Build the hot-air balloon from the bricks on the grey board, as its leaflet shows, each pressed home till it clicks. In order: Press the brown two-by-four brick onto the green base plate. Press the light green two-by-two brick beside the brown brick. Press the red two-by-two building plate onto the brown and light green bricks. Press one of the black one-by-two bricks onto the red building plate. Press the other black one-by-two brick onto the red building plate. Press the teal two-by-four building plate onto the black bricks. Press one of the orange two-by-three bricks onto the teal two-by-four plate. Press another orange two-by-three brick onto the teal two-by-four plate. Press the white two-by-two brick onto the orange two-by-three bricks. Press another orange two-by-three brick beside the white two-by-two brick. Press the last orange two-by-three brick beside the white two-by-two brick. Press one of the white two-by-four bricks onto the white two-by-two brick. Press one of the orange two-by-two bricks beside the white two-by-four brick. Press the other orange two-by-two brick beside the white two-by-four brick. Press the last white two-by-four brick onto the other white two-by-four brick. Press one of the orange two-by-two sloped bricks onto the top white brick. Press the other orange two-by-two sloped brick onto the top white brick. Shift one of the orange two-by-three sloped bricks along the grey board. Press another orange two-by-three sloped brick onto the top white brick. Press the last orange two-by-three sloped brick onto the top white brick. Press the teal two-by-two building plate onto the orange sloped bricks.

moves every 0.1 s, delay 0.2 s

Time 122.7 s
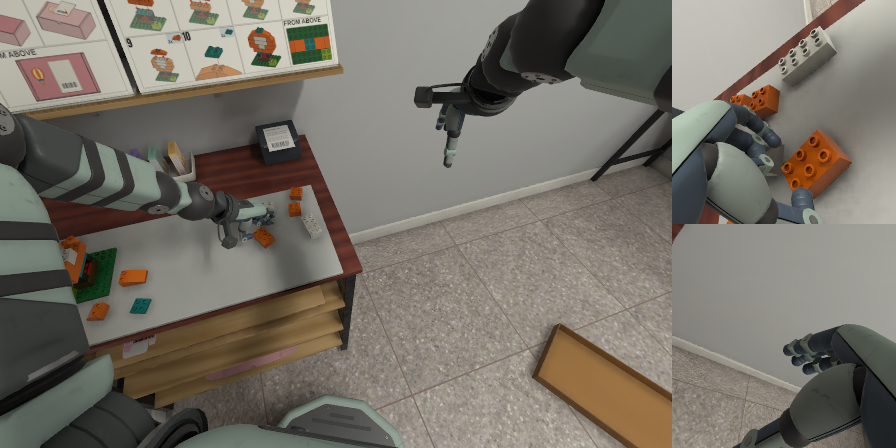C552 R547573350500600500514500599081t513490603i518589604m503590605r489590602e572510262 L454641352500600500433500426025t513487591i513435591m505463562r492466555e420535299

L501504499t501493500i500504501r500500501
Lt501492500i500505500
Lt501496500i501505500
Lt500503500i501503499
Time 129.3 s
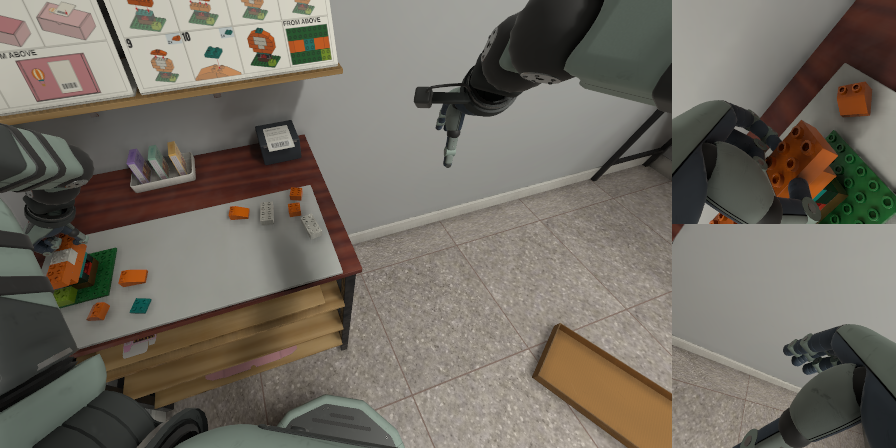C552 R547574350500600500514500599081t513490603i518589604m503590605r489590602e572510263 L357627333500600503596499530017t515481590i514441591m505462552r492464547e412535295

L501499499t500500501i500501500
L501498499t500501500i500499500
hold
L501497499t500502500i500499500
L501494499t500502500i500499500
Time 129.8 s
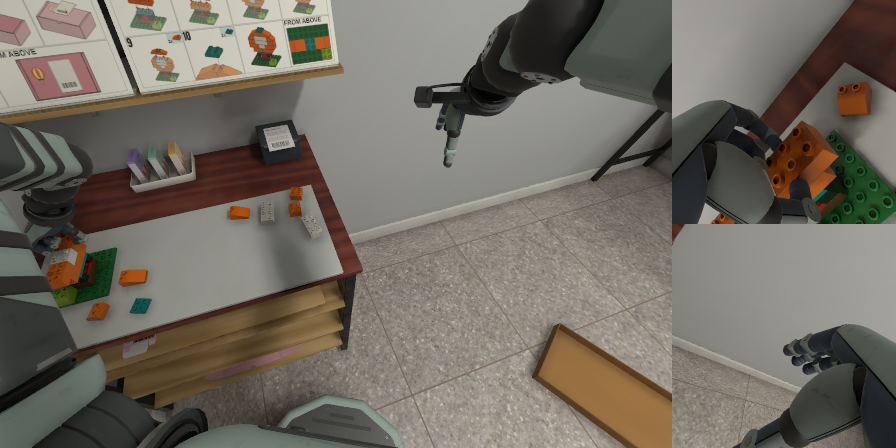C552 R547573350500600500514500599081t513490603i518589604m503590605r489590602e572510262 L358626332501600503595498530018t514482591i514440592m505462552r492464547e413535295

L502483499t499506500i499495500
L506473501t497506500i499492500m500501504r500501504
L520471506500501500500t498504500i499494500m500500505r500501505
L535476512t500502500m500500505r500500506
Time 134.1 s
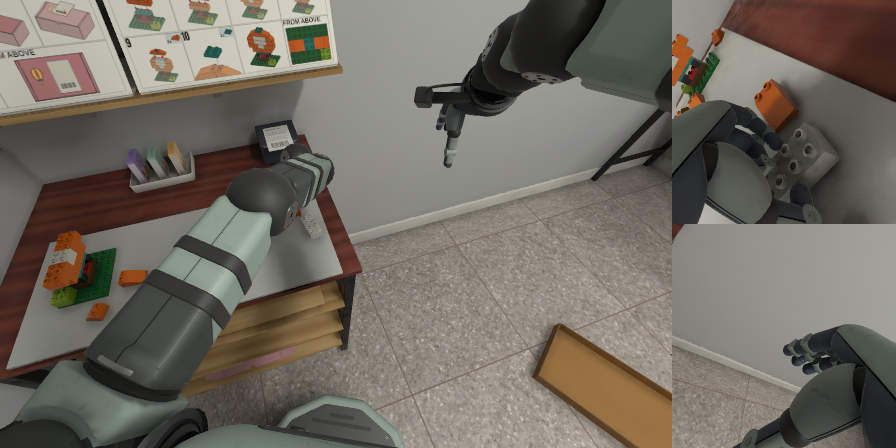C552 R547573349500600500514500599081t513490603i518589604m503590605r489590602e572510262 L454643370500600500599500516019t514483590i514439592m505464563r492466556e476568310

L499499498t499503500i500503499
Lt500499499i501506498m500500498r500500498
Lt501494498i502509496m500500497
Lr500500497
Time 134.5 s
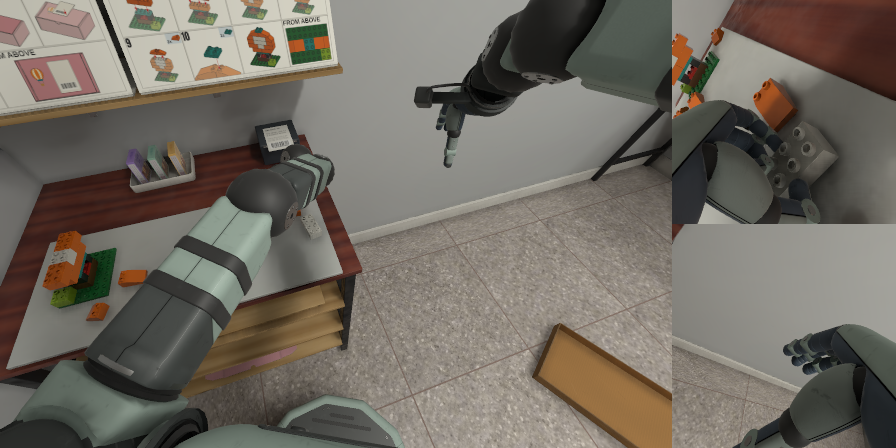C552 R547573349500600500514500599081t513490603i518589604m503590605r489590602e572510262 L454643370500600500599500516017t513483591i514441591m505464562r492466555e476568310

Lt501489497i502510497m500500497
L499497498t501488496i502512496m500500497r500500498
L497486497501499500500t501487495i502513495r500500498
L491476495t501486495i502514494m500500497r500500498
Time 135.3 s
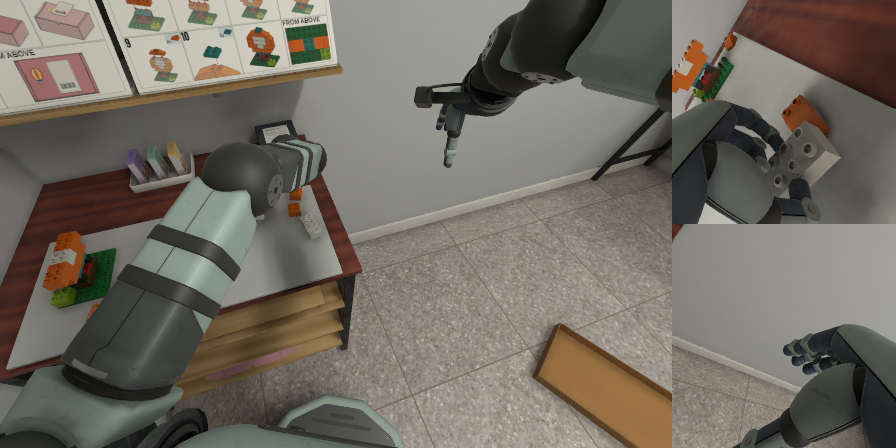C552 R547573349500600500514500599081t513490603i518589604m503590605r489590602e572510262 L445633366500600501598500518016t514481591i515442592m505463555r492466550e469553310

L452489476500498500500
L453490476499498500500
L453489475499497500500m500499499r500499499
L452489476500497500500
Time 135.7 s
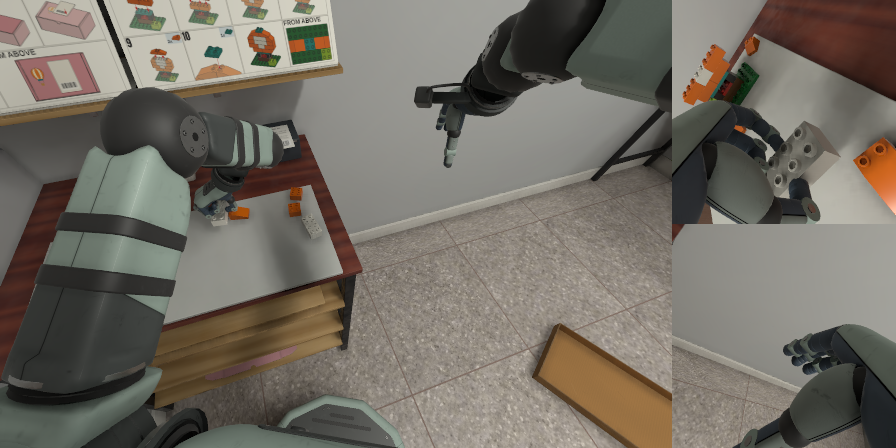C552 R547573350500600500514500599081t513490603i518589604m503590605r489590602e572510262 L426628356500600500598500521016t514481591i515442592m505463553r492465548e452540308

L452489476500498500500
L453489476500498500500
L453489476500497501500
L453489476
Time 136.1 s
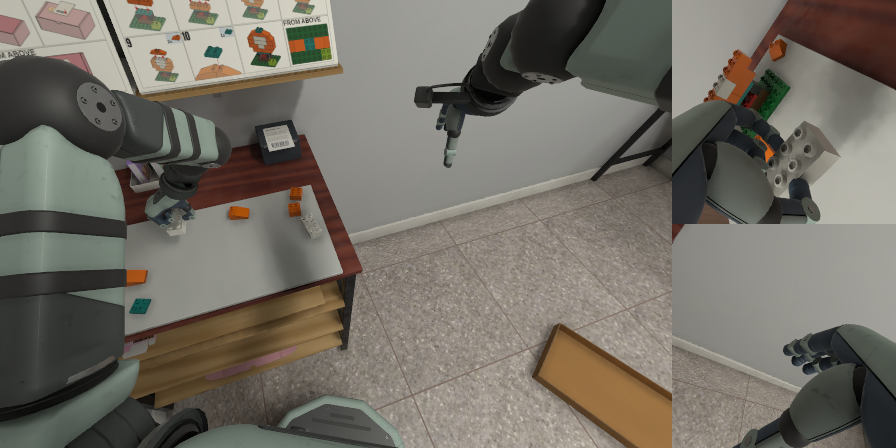C552 R547573350500600500514500599081t513490603i518589604m503590605r489590602e572510262 L406624346501600500597499524016t514481591i515442592m505462553r492464547e437532303

L453489476500498500500
L453489476500497500500
L453489476
L453489477500498501500
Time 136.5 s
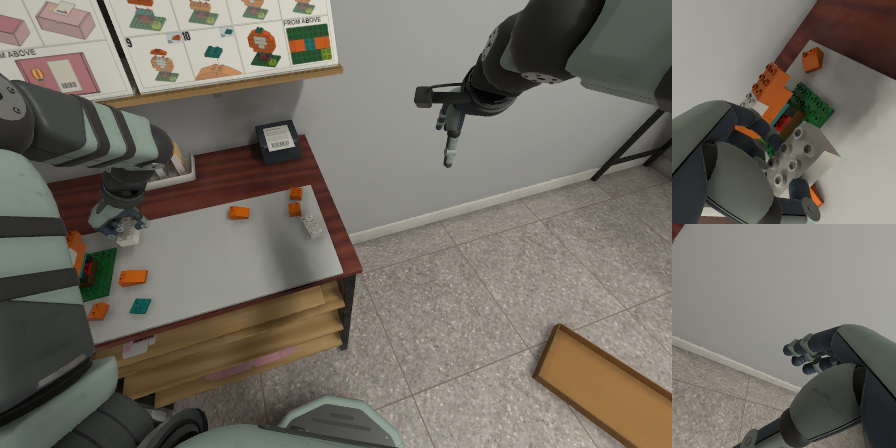C552 R547573350500600500514500599081t513490603i518589604m503590605r489590602e572510262 L385620336501600500596499528016t514481591i515442592m505462553r492464547e425527296

L453489477500498500500
L456490477500497500500
L467499482
L481507490
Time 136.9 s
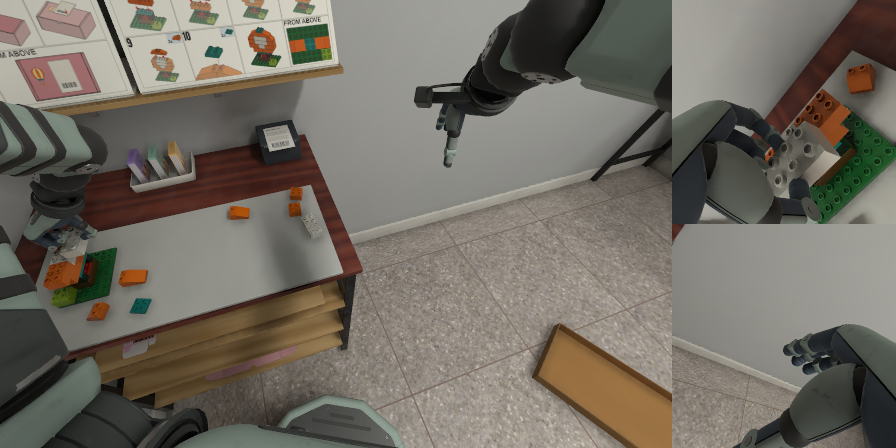C552 R547573350500600500514500599081t513490603i518589604m503590605r489590602e572510262 L365616327501600500595499531016t514481591i515442592m505462553r492464547e415526288

L492507495
hold
hold
hold
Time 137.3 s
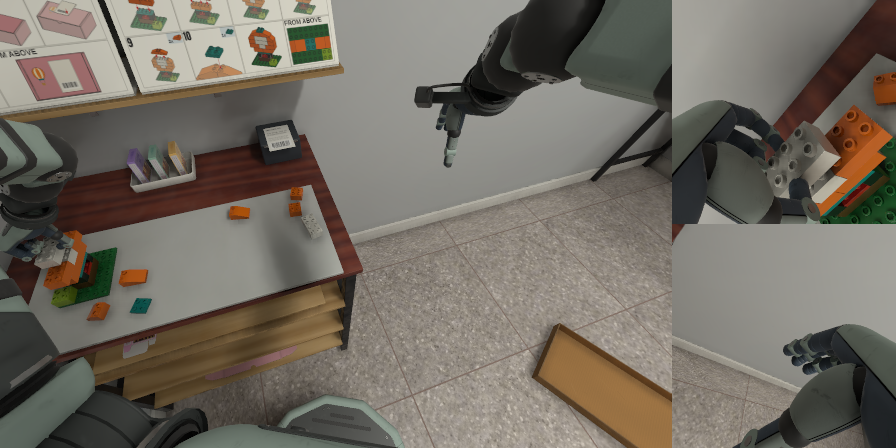C552 R547573350500600500514500599081t513490603i518589604m503590605r489590602e573510262 L360619324500600500595500531016t514481591i515442592m505462553r492464547e412527287

hold
hold
hold
hold
L502499499t502486495r500499499
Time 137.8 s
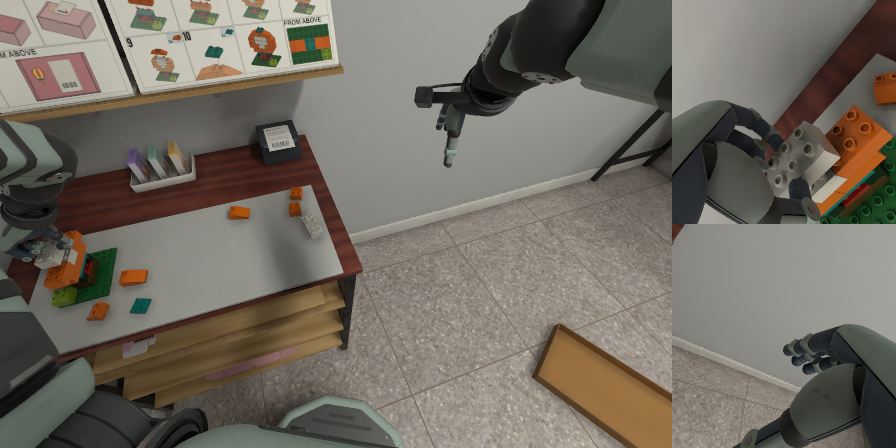C552 R547573350500600500514500599081t513490603i518589604m503590605r489590602e572510262 L360619324500600500595500531016t514481591i515442592m505462553r492464547e412527288

L503498500
hold
hold
hold
L500502498499500499500
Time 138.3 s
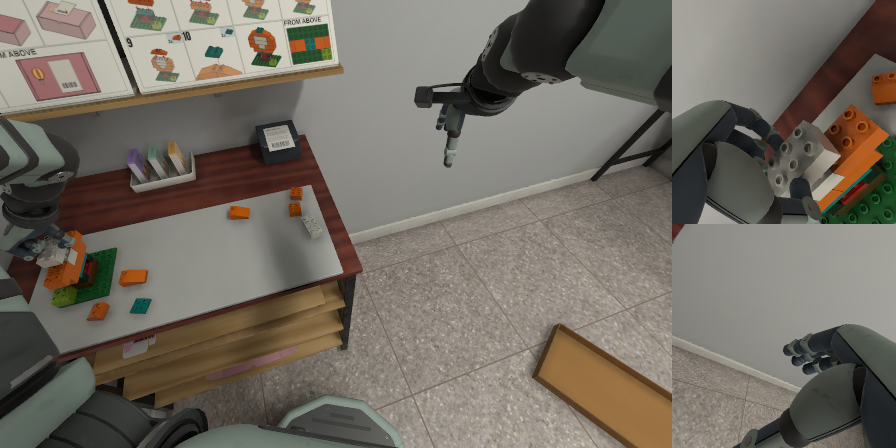C552 R547573350500600500514500599081t513490603i518589604m503590605r489590602e572510262 L360619325500600500595500531016t515481591i515442592m505462553r492463547e412527288

L499504497
L499504498499500499500
L500502499
L501502499
L502504498
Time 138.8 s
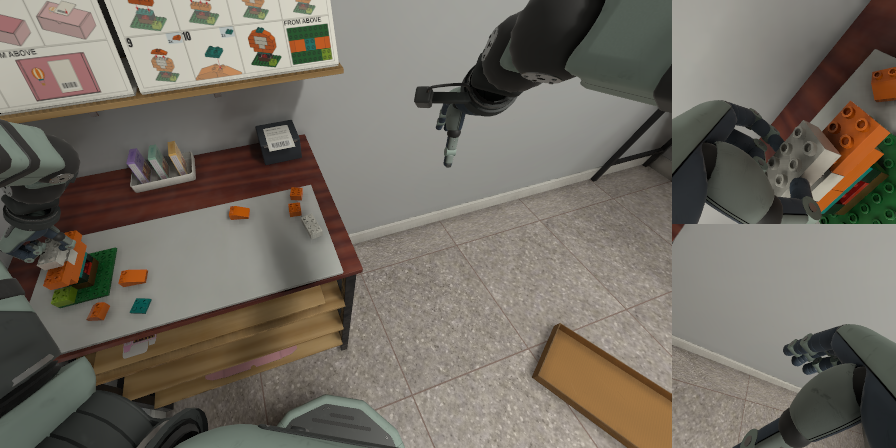C552 R547573350500600500514500599081t513490603i518589604m503590605r489590602e573510262 L360620324502600499595499531016t515481591i515442592m505462553r492463547e412529289

L502506498
L501508498
L501510498
L501512498
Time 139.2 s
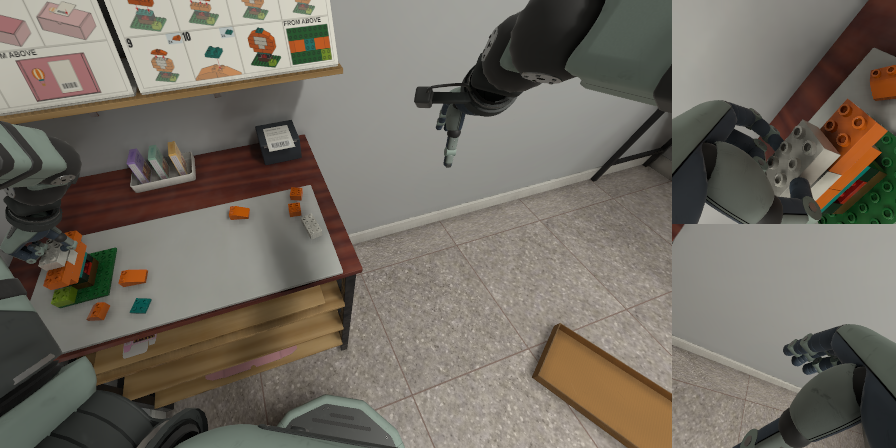C552 R547573350500600500514500599081t513490603i518589604m503590605r489590602e572510263 L360621325501600499595499531016t515481591i515442592m505462553r492463547e411529289

L500512498
L500512498
L500514499t500487496
L500515499
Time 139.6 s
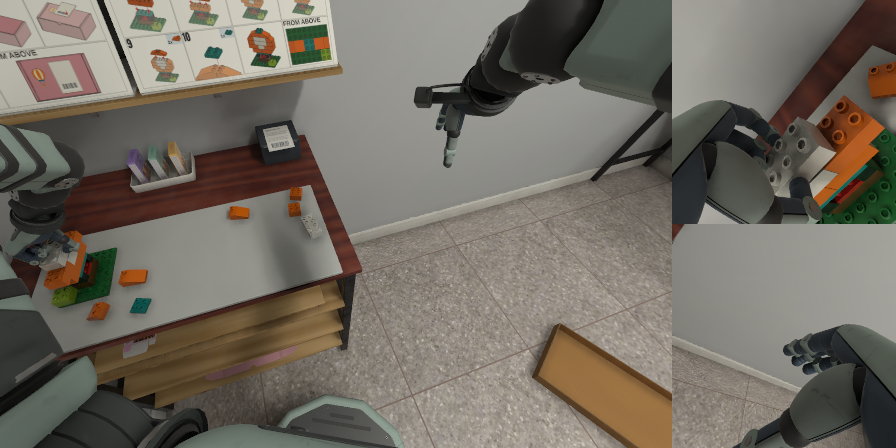C552 R547574350500600500514500599081t513490603i518589604m503590605r489590602e572510263 L359623325501600499595500531016t515481590i515442592m505462552r492463547e410530290

hold
hold
L500507498t500490497i501511496
L500501499t500497499i500504499
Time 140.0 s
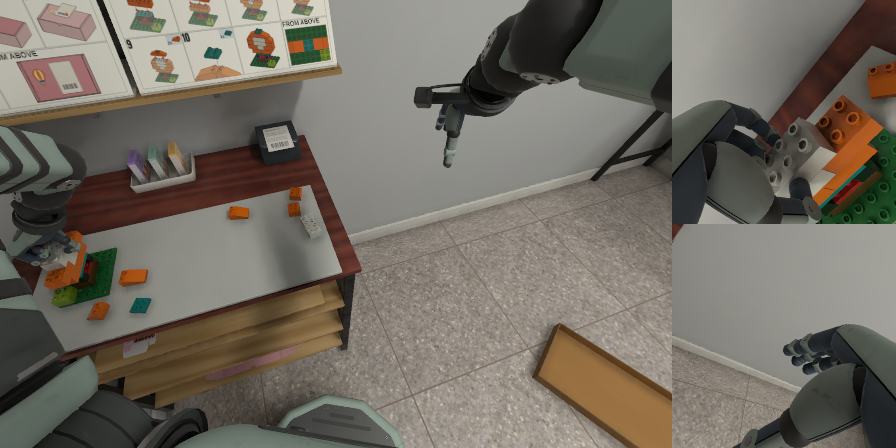C552 R547574350500600500514500599081t513490603i518589604m503590605r489590602e571510263 L359623325500600499595500531017t515481590i515442591m505462552r492463547e410531291

L500500499t500501500i500500501
L500499499i500499500
L500498498t500501500i500499500
L501494498t500501500i500499500
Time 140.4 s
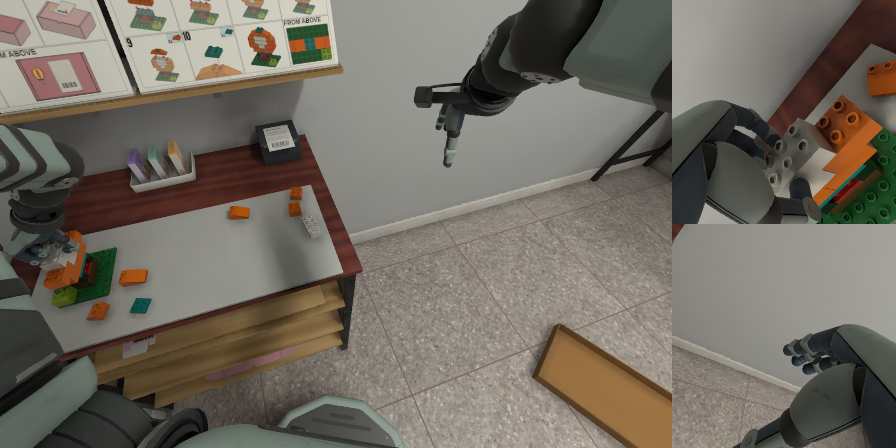C552 R547573350500600500514500599081t513490603i518589604m503590605r489590602e572510262 L360623325502600498595499531017t515482591i515441592m505462552r492463547e411530290

L502483499500501500500t500504500i500497500m500499500
L506472502500503500500t498506500i499494499m500500503r500501502
L521471508500509500500m500501506r500501504
L537477514500515500500t499501500i499497500m500502506r500501504
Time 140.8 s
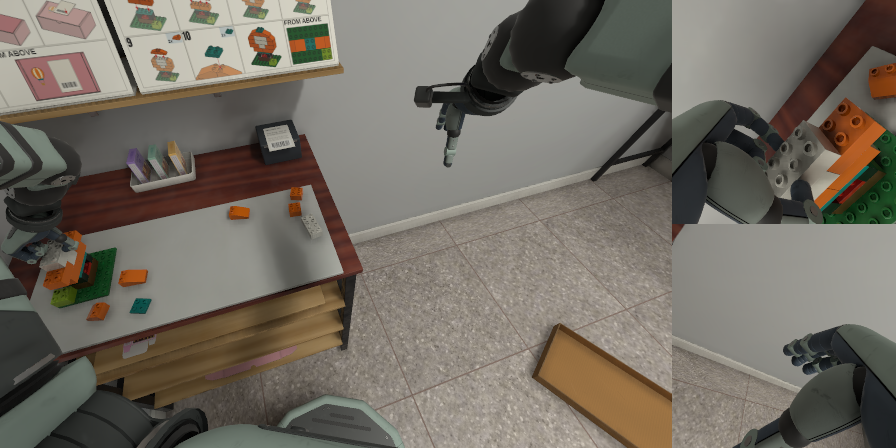C552 R547573350501600500514500599081t513490603i518589604m503590605r489590602e573510262 L360618324502600498595499530022t515485591i515439592m505462553r492463547e413526287

L547491519501520500500m500501506r500501505
L551504521501522500500m500500504r500501504
L551511521500522500500r500501504
L551512521500522499500m500500502r500501503
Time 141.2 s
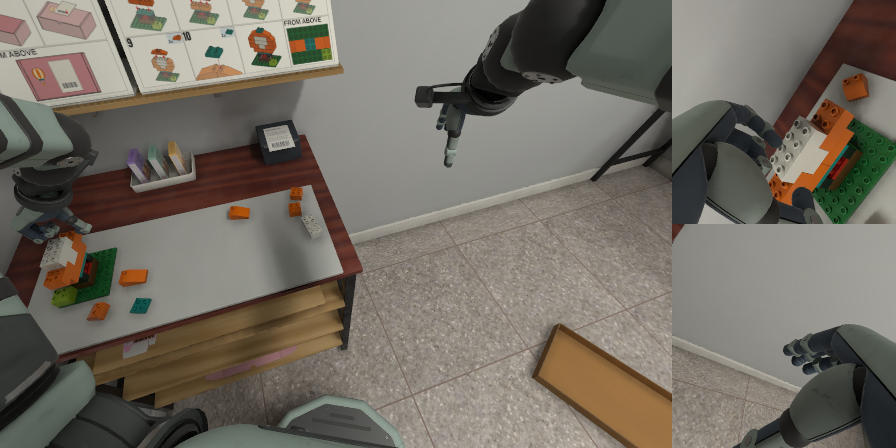C552 R547573350500600500514500599081t513490603i518589604m503590605r489590602e572510262 L376612332501600499600499507025t513487591i514435592m505464560r492465552e420519285

L552511521500522499500
L552511520501522499500
L552511520501522499500
L551511520501522499500
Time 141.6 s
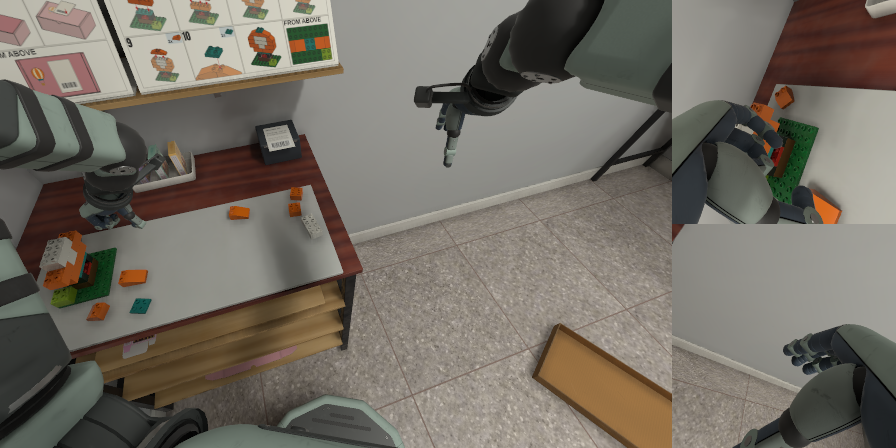C552 R547573350500600500514500599081t513490603i518589604m503590605r489590602e572510262 L398617341501600498597498475025t513487591i514435592m505464562r492466555e429519289

L551511521500522500500
L551511521500522500500
L551510521501522499500
L551511520501522499500
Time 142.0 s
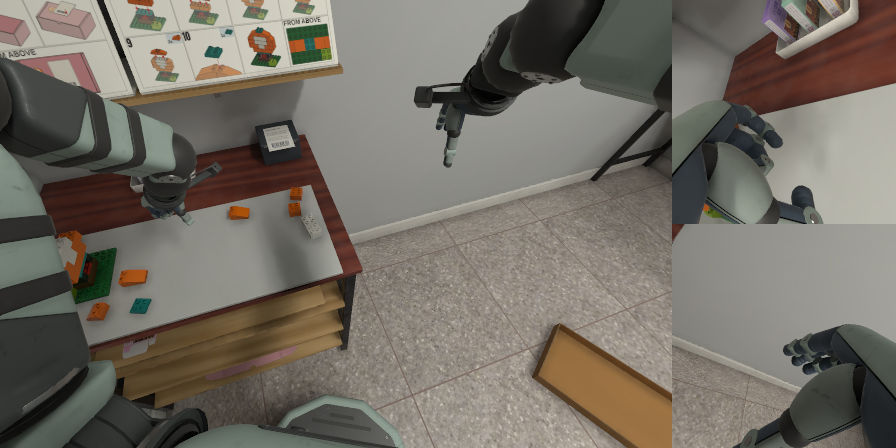C552 R547573350500600500514500599081t513490603i518589604m503590605r489590602e572510262 L419622350501600499584499445025t513487591i514435592m505464562r492466556e438521294

L551511520501522499500
L551511521500522499500
L551510521500522499500
L551511521501522499500
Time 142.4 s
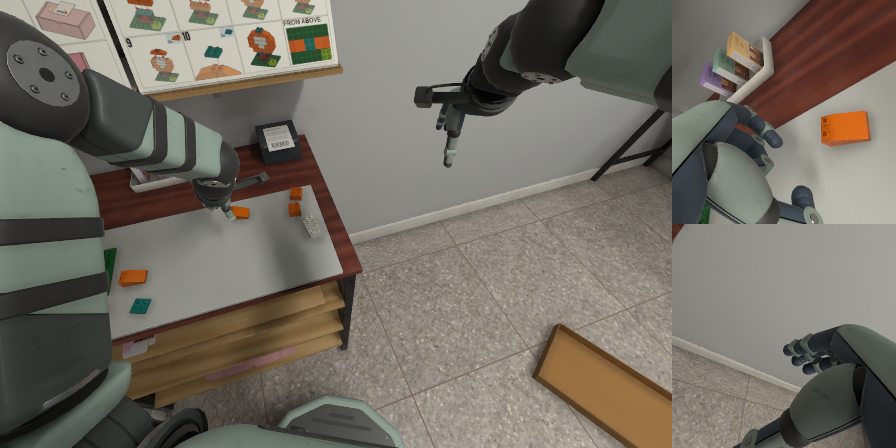C552 R547573350500600500514500599081t513490603i518589604m503590605r489590602e572510262 L441626359501600499562499421025t513487591i514435592m505464562r492466556e446525298

L551511521501522499500
L549511520501521499500
L540508516500518499500
L529506511500513500500
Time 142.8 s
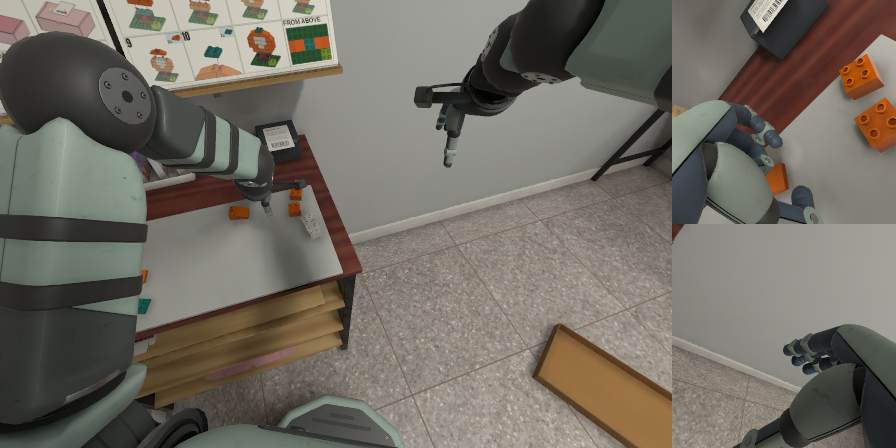C552 R547573350500600500514500599081t513490603i518589604m503590605r489590602e572510262 L463631369501600499533499406025t513487591i514435592m505464562r492466556e455531303

L515502505501507500500
L505500501
hold
hold
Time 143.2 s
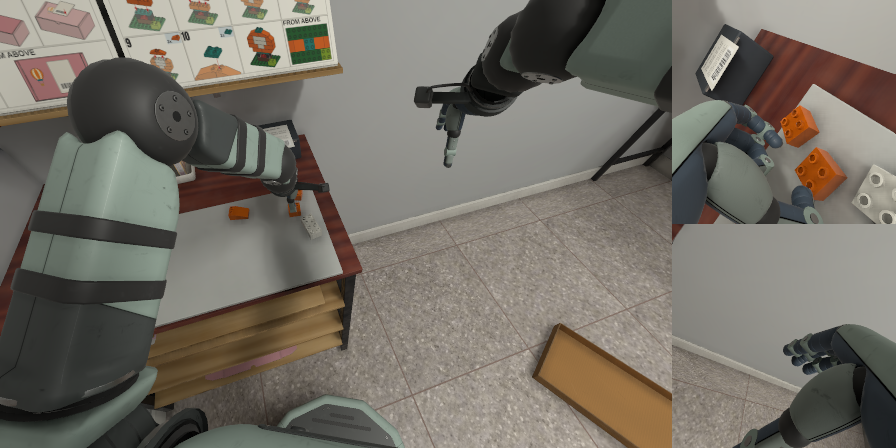C552 R547573349500600500514500599081t513490603i518589604m503590605r489590602e572510262 L473633373501600499517499402025t513487591i514435592m505464562r492466556e457534304

hold
hold
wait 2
L498500498
hold
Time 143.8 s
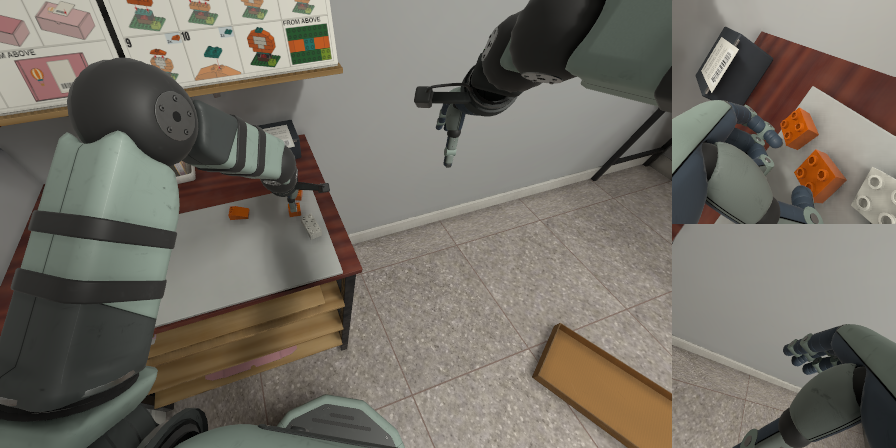C552 R547573350500600500514500599081t513490603i518589604m503590605r489590602e572510262 L473633373501600499518499402025t513487591i514435592m505464562r492466556e457534304

hold
hold
L500505500500499500500
L500512500500498501500
L500517500
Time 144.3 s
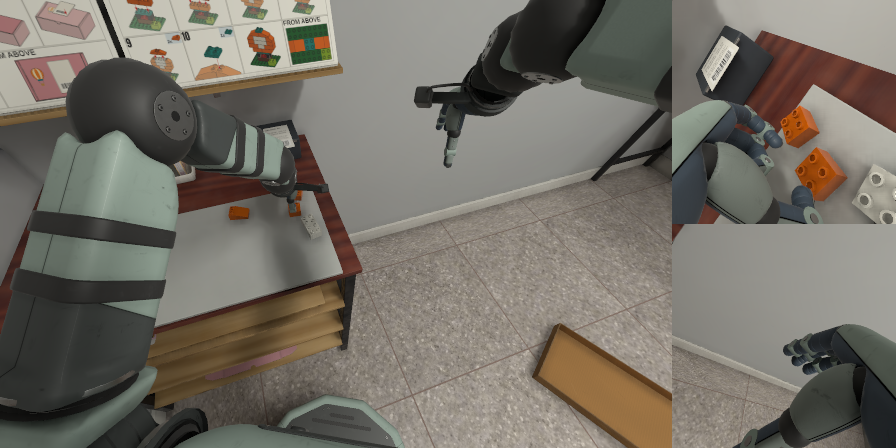C552 R547573350500600500514500599081t513490603i518589604m503590605r489590602e572510262 L473634373501600500518499402025t513487591i514435592m505464562r492466556e457534305

L500517500t500499500i500502500
L500514499t500495500i500505500
L500510499t501492500i500505500
L500504499t501491500i500505500
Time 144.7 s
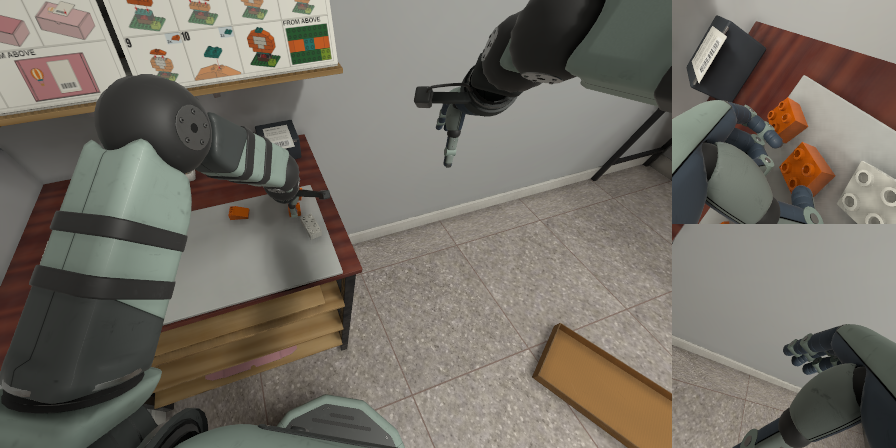C552 R547573350500600500514500599081t513490603i518589604m503590605r489590602e572510262 L472641374500600499519499402024t513487591i514436592m505464562r492466556e459540307

Lt500497500i500505500
Lt499504499i500502499
L500500499t500500499i501506498m500500498r500500498
Lt500495497i501508496m500500497
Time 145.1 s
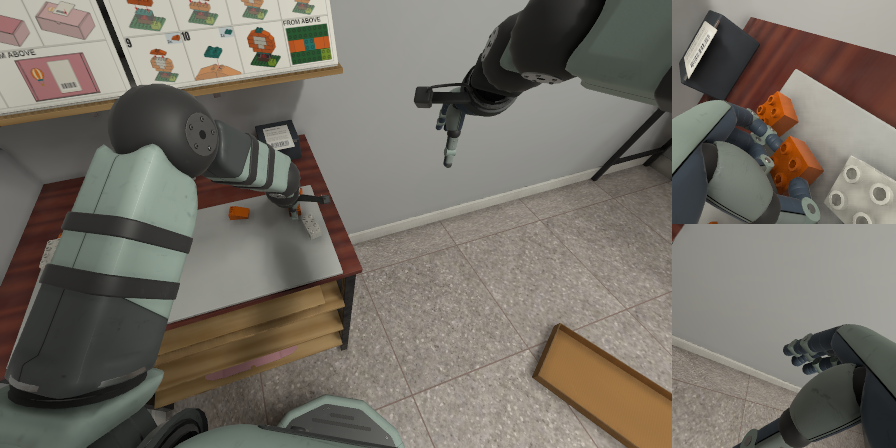C552 R547573350500600500514500599081t513490603i518589604m503590605r489590602e572510262 L472643374500600500519499402016t514481591i514440592m505464562r492466556e459541308

Lt501492498i501508497r500500497
Lt501490497i502509497m500500497
Li502510497m500500497r500500498
L498498498501499500500t501488497i502512496r500500498
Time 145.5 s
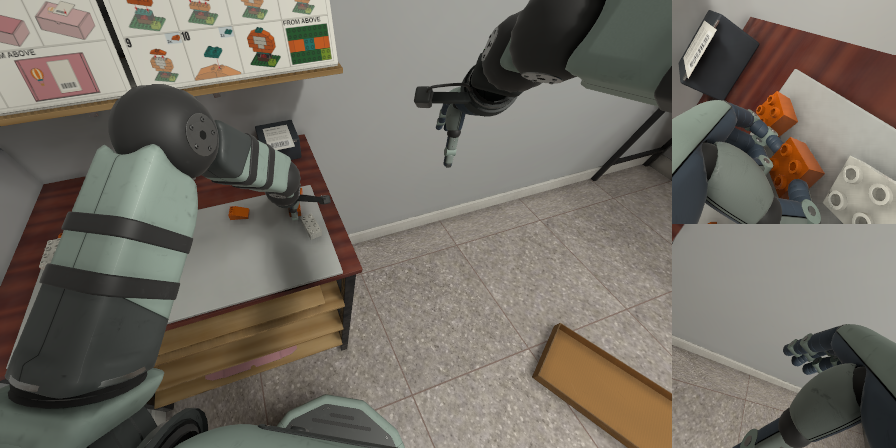C552 R547573350500600500514500599081t513490603i518589604m503590605r489590602e572510262 L473643374500600499519499402016t514482590i514442591m505464560r492466553e459541308

L488492495501495501500t501488496i502513495m500500497r500500498
L476486492501490501500t501487496i502514494r500500498
L463479488500485500500m500500497r500500498
L455474485500481500500r500500498
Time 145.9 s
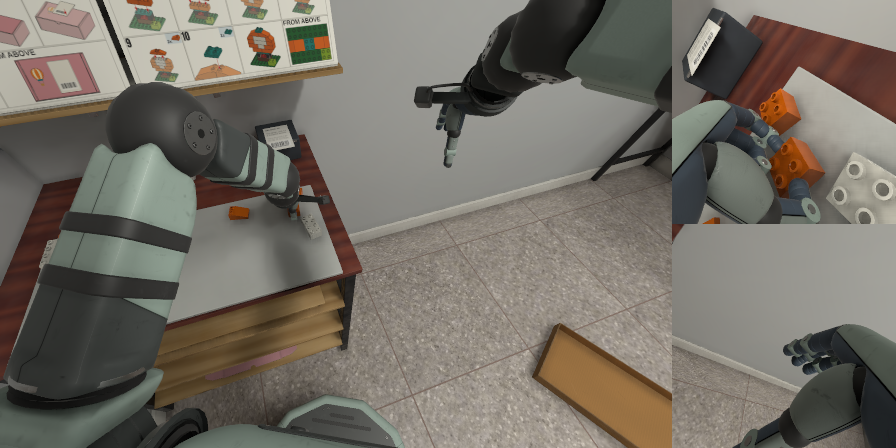C552 R547573350500600500514500599081t513490603i518589604m503590605r489590602e572510262 L469641372500600500524500403016t514481591i515442592m505464556r492466551e458538306

L452472484500480500500
L452473484500480500500t501486495m500499499r500499498
L452473484500480501500
L452473484500480501500
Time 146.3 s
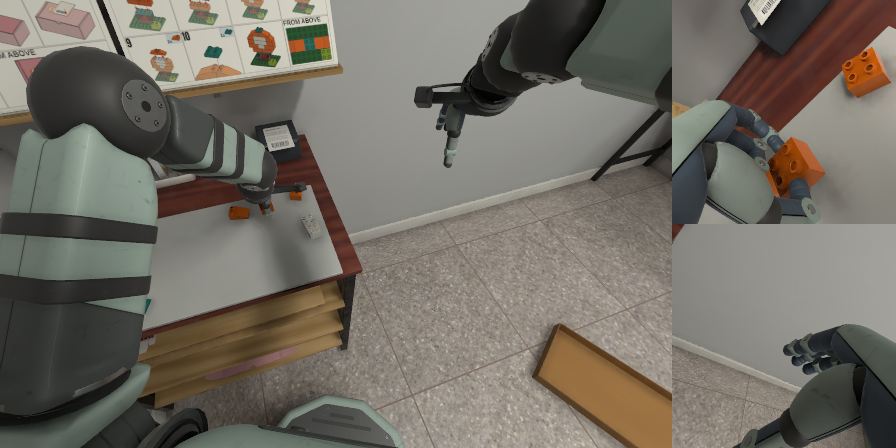C552 R547573350500600500514500599081t513490603i518589604m503590605r489590602e572510262 L451631367500600501549500413016t514481591i515442592m505464554r492466549e449528301

L452473484500480500500e477486486
L451475484500479500500m500499499r500499499
L450478484500479501500
L449480483500479501500
